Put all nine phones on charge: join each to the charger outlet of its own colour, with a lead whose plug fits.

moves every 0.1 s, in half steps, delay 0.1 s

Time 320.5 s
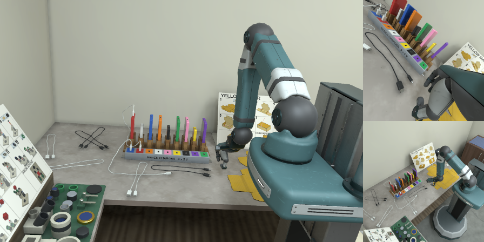C521 R559664546498600505481495598019t517523606i517569608m506544574e570523518

R438554504497510520500i500501500
R451546502498506515500
R470536498499504511500
R487530498
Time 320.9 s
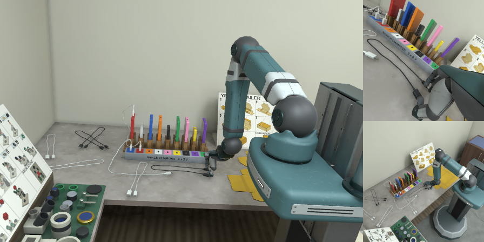C521 R547675547485599503488495599018t517524606i517570608m506544574e561535521

R496522501
R500514500
R500506500
hold
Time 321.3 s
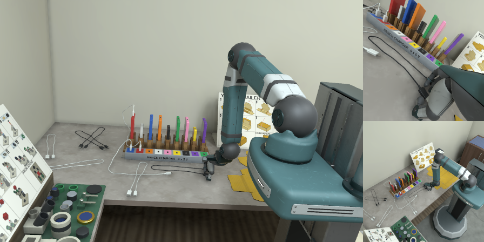C521 R546679547484599503488495599018t517524606i517570608m506544574e560541523

R500500500
Rt501505500i501495500
hold
Ri500495500
Rt500502500i500495500
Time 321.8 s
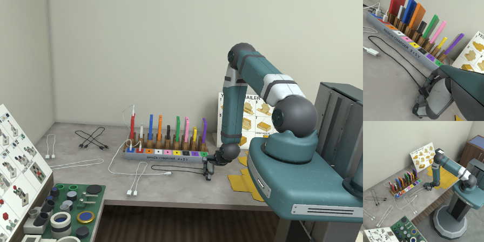C521 R546679547484599503488495599012t518528606i518566608m506544574e560541523

Ri500495500
Rt500501500i501495500
Rt500503500i501495500
Rt500504500i501495500
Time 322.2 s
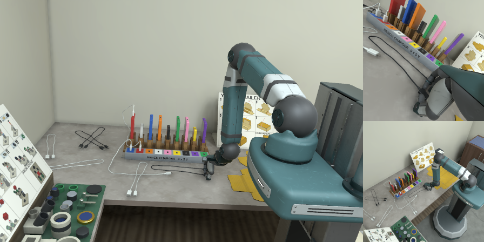C521 R546679547484599503488495599008t518529606i518561608m506544574e560541523

Rt500502499i500498499
Rt501508496i501492495m500500498
Rt502514492i503487491m500500497
Rt502516492i503486491m500500497
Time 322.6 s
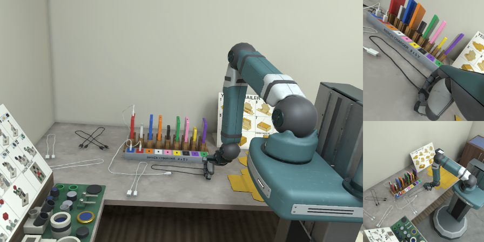C521 R546679547484599503488495599005t518532606i518559607m506544573e560541523

Rt502517492i502484491m500500497
Rm500500497
Rm500500497
Rt503516491m500500497
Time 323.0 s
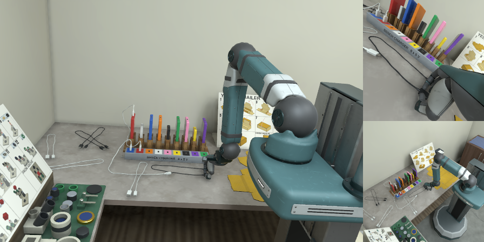C521 R546679547484599503488495599004t517533607i518559608m507544569e560541523

hold
R500502500499498498500m500500497
R500502500502488491500
R498502501505478482500
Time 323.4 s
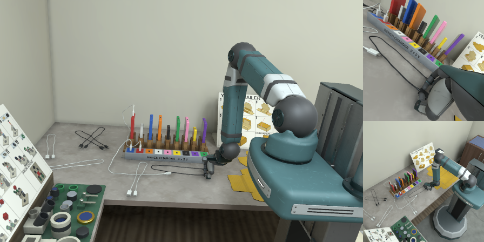C521 R546679547485599503487495599004t518533607i518559608m507544566e560541523

R498502499506472479500m500501497
R498502499506472479500
R498502499506472479500
R498502499508470479500
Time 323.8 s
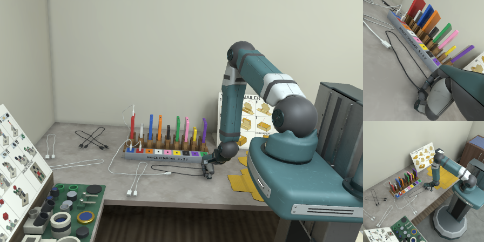C521 R546679547499600506466494594004t519532607i518559608m507545563e559540522

R498502499510470478500
R499502496511470480500
R499504496511472480500
R499504496513472480500
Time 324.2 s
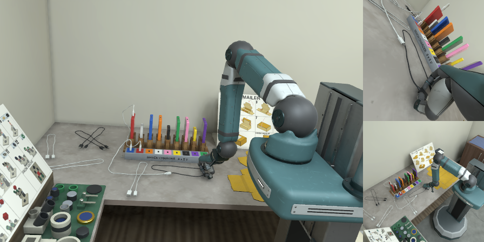C521 R546678547513598515446494584004t519532607i518559608m507545563e557540522

R499504498515472481500
R499504498517472480500
R499502496517472480500
R499502496520474482500
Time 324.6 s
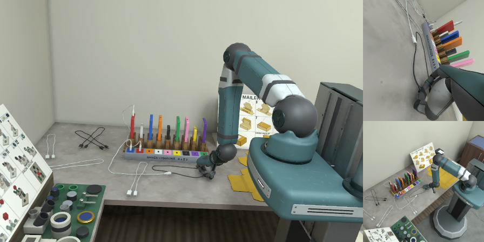C521 R547678547522593530429495570004t520532607i518559608m507545563e555541522

R499504496520476484500
R499504498522476483500
R499504498524476482500
R501504496524478482500
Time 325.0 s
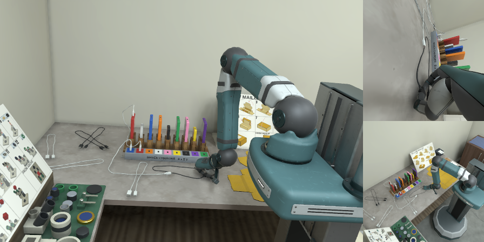C521 R546678548527584548417495555004t520533607i518559608m507545563e553545522

R501504496527480484500
R501504496529480485500
R501504498529482485500
R501504498527484486500
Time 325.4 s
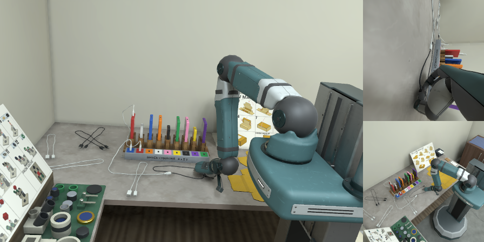C521 R546677548527569567409496541004t519533606i518559608m507545563e551553523

R499504498519490492500t500516491i504483489
hold
hold
hold
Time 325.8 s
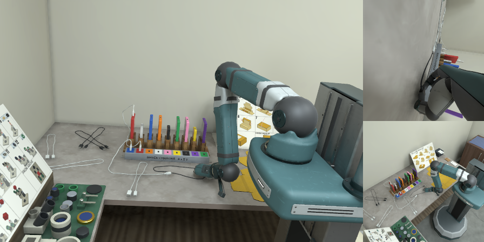C521 R546677548526560575407496535004t518533606i518559608m507545563e550559523

hold
hold
Rt501519489i505480487
Rt502524484i506476481
R501496502498500501500t502525483i506475480
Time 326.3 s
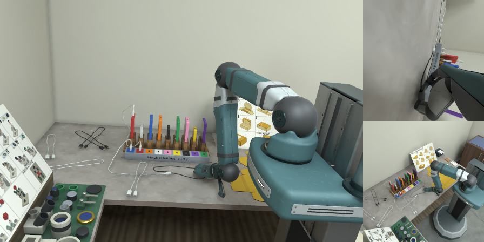C521 R546677548526560576407496535004t518533607i518559609m507545563e550559523

R501486502496502501500t502527482i506474479
R500464500489506505500
R500448500482510509500
R495454497481512514500
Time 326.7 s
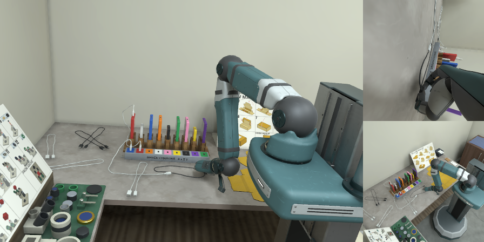C521 R546672548527565571408496539004t517533607i519559609m507545563e551553523

R488470495481514520500
R484480494482516522500
R484480494482516522500
R486480494482518522500
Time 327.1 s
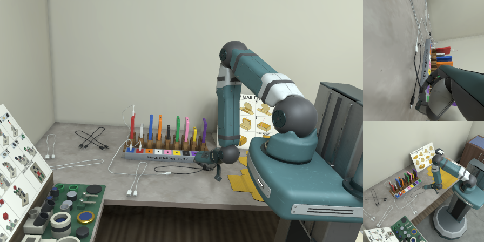C521 R544666546523578558414489550004t516533607i519559609m507545563e552540520

R486480494482518522500
R484480494482518522500
R486482494482518522500
R487482491482518522500
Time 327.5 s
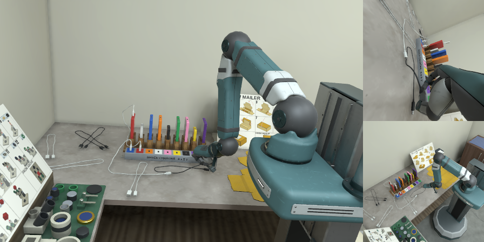C521 R540662544516589543424483563004t516533607i519559609m507545563e552532516

R485480492481520520500
R486482494481520520500
R488482493483520520500
R487482491483520520500
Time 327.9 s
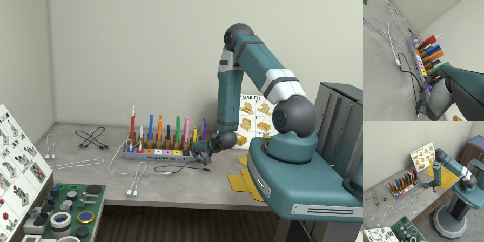C521 R537658542506596528438481576004t516533607i519559609m507545563e552525513

R487482491483520520500t506526481
R487482491482520518500
R485482492482520518500
R487482491482522518500
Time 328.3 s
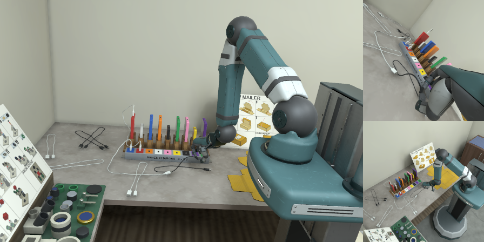C521 R534655540495599515453484587004t517533607i519559609m507545563e553519509

R487482491482522518500
R487482491482522518500
R489484491482522516500
R494490495488514510500
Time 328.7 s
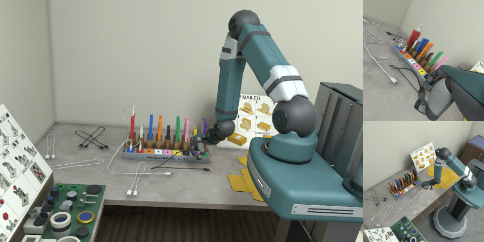C521 R530651537483599504470491595004t518533607i519559609m507545563e553514506

R498496499
hold
hold
B499500500
B491500500
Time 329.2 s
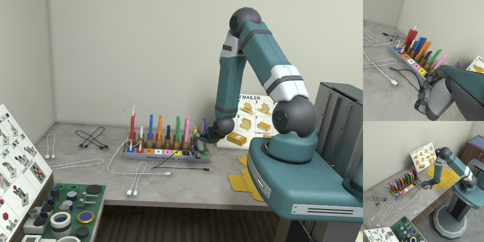C521 R530650537481598501474494596004t518533607i519559609m507545563e553513504

B477500500
B462500500
B452500500
B447500500
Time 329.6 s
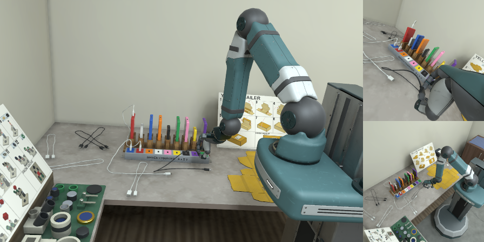C521 R539650537481598501474494596004t518533607i519559609m507545563e563513505

B448500500
B455500501
B467500501
B483500500
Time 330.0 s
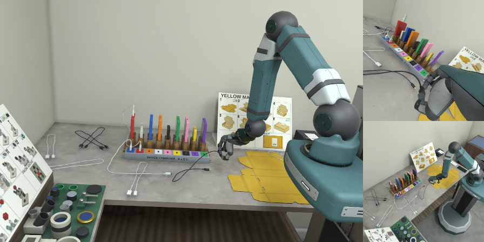C521 R561650538481598501474494596004t518533607i519559609m507545563e585513506

R496502499
hold
hold
hold
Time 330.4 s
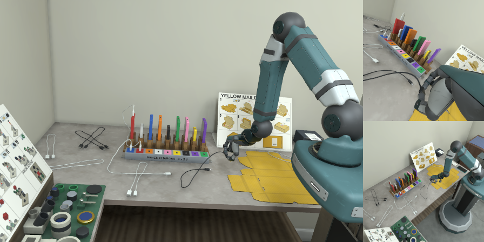C521 R565650538481598501474494596004t518533607i519559609m507545563e589513506

hold
hold
hold
hold
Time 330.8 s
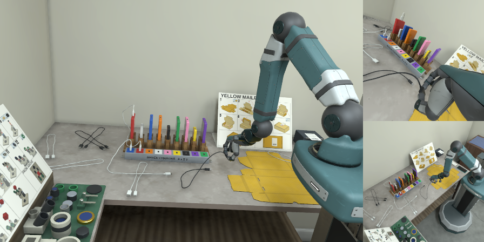C521 R565650538481598501474494596004t518533607i519559609m507545563e589513506

R462502520499492498500
R420506538501484498500
R402508541501482498500
R403506537501482498500
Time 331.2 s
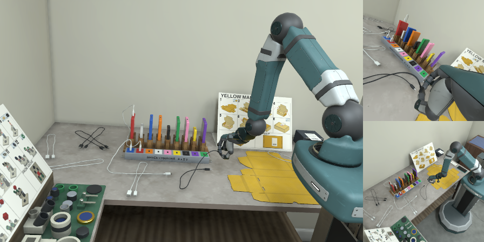C521 R557650543482598500468494595004t518533607i519559609m507545563e585514505

R403504531501482498500
R400506527501482498500
R397506524501482498500
R397504518501482498500
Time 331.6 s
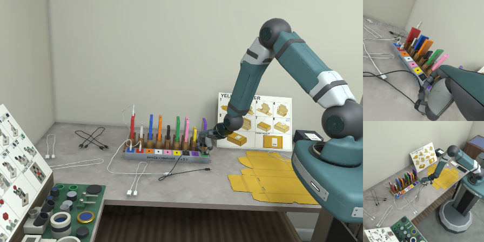C521 R536652550485599498455495589004t518533607i519559609m507545563e577519504

R398504513502482499500
R397504512504484499500
R398506507502484499500
R397508503501484498500
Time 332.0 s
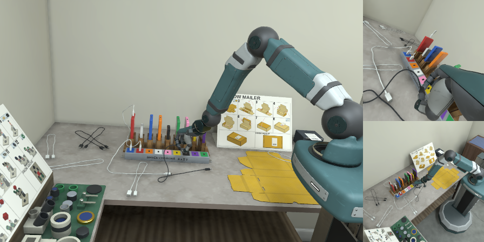C521 R513653554487599498444494583004t518533607i519559609m507545563e568526502

R398510499501484498500
R403514497502486499500
R437528504500498506500
R470536513497510511500
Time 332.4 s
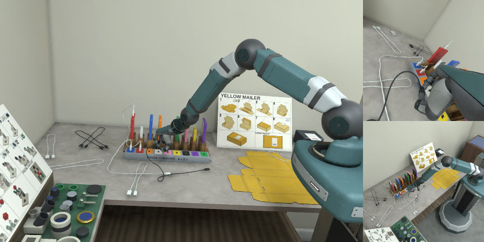C521 R491656555489599497434495575004t518533607i519559609m507545563e560537500

R492526521494520516500
R501510525491526519500
R505500526490528522500
R505500526490526522500
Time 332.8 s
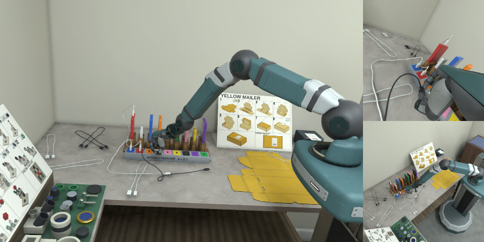C521 R487661559478597494445492583004t518533607i519559609m507545563e558544502

R506502527490526522500
R506502527490526522500
R506500527490526522500
R506500527490524522500
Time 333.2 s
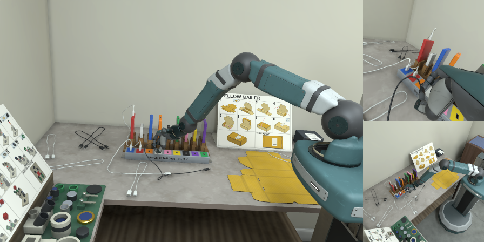C521 R487661565461592493465492593004t518533607i519559609m507545563e560547505

R506502527490524522500
R508502527490524522500
R508502527490524524500
R508502527488524524500
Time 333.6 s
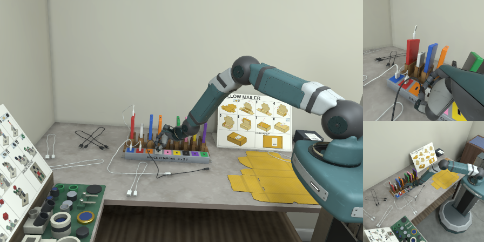C521 R488661570445584495484496599004t518533607i519559609m507545563e561550507

R506502527488524524500
R505502526490522522500
R506502515494512514500
R504500505499504504500
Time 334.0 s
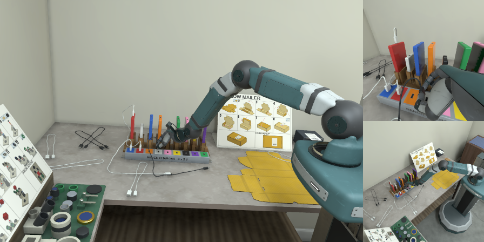C521 R488661576431572499502503600004t518533607i519559609m507545563e562554509

hold
hold
R501504502499500496500
R501508502498498494500
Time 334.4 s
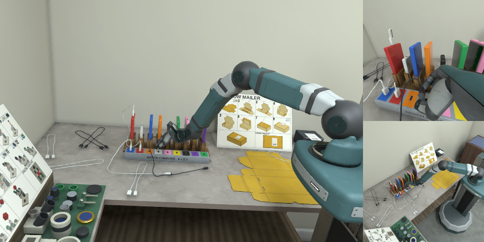C521 R489661577429571500503504600004t518533607i519559609m507545563e563554509

R501510502
R500510500
R502514499
R500514500
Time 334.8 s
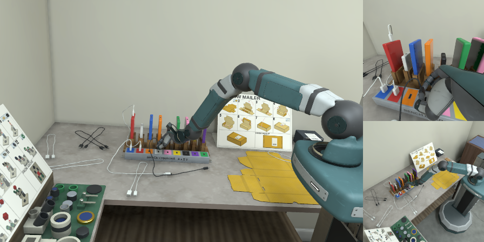C521 R489663577431572499503504600004t518533607i519559609m507545563e563556510

R500508500
hold
hold
R500502500
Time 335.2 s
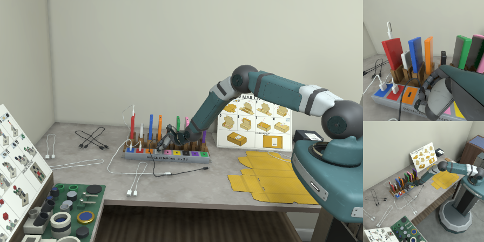C521 R489665577431572499503504600004t518533607i519559609m507545563e563558510

R500506500
hold
hold
R502506499
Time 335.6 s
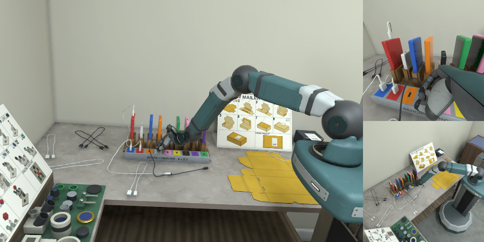C521 R489665577431572499503504600004t519533607i519559609m507545563e563558510

R506506500
R508506500
R506504500
R506504500500500500500
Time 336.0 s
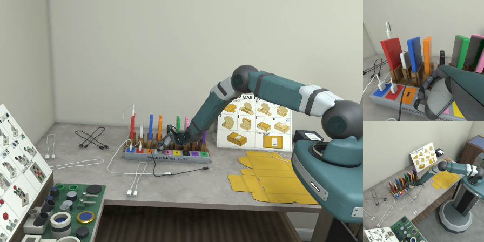C521 R490665577431572499503504600004t520533607i519559609m507545563e563558510

R508504500
R506504500500498494500
R502504501500494487500
R501504502502490485500
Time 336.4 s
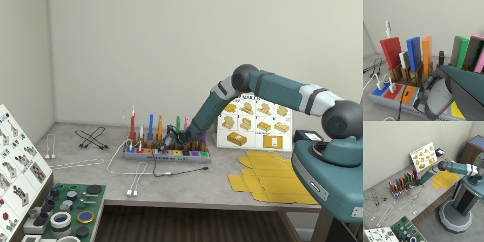C521 R491665578433574499502503600004t520533607i519559609m507545563e563557510

R501504502504488484500
R501504502506488484500
R501504502506488486500
R501504502508490491500
